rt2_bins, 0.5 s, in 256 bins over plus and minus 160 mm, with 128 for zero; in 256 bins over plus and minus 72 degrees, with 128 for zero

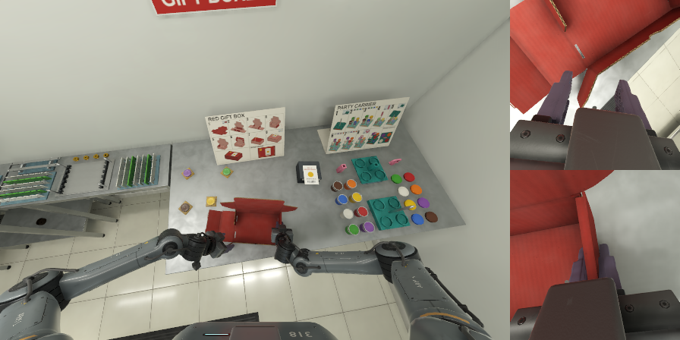R 319 -128 892, 57 -4 -82, -7 -100 0, 13. L 238 128 982, 11 -38 -92, -71 -68 19, 57. Base. Head 0 66. Camera 220 0 1807, 41 0 -91, 0 -100 0

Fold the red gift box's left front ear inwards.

0 128 128 128 128 128 128 244 75 139 123 141 121 66 99 128 128 128 128 128
